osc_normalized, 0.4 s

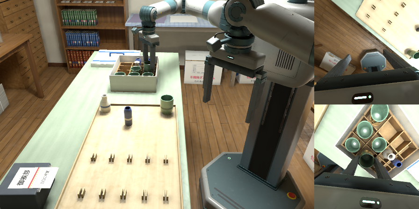R 270 -580 102, 0 0 -100, -19 -98 0, 57. L 550 67 257, 0 0 -100, 0 -100 0, 128. Base. Camera 1094 366 632, -58 -62 -53, -73 68 0

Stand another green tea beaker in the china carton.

[0.003, -0.002, -0.137, 0.000, 0.000, 0.000, 0.26, 0.000, 0.000, 0.000, 0.000, 0.000, 0.000, -1.00, 0.000, 0.000, 0.000]
